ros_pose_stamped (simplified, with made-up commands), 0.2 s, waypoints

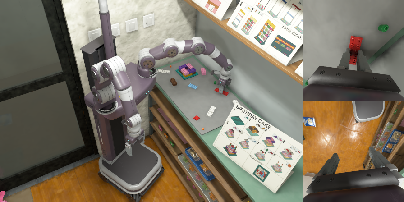R 326 -253 965, 0 0 -100, 0 100 0, 94. L 440 553 851, 0 1 -100, -4 100 1, 24. Base. Camera 977 -924 2231, -44 56 -70, 79 61 -2
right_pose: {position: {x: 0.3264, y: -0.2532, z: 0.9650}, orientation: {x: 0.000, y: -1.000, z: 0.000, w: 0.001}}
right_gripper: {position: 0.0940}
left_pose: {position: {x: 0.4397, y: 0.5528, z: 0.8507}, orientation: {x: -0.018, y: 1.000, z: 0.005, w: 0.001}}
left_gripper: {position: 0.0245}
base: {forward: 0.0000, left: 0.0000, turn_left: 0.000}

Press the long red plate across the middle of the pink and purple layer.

right_pose: {position: {x: 0.3257, y: -0.2527, z: 0.9659}, orientation: {x: 0.000, y: -1.000, z: 0.000, w: 0.000}}
left_pose: {position: {x: 0.4256, y: 0.5546, z: 0.8707}, orientation: {x: -0.014, y: 1.000, z: 0.005, w: 0.001}}
left_gripper: {position: 0.0136}
base: {forward: 0.0000, left: 0.0002, turn_left: -0.001}
